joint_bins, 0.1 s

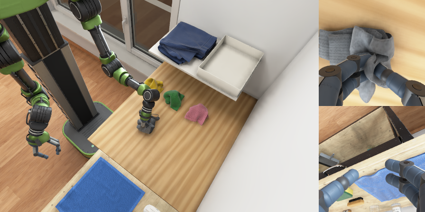R joints 13 -13 145 -43 -107 -95, 376 -362 231, 41 -11 -91, 33 94 4, 37, tips 0 -27 146, 12 27 146, -12 27 146. L joints -3 13 89 39 -88 111, 567 126 72, 1 -2 -100, 26 -96 3, 0, tips 0 8 145, 12 -7 147, -12 -5 147. Torso joints 672. Base. Camera 953 -297 1241, -30 43 -85, 77 64 5

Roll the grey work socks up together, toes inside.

128 128 128 128 128 128 75 128 128 128 128 128 128 128 128 128 134 127 127 143 128 123 0 128 128 128 128 128 128 128 128 128 128 128 128 128
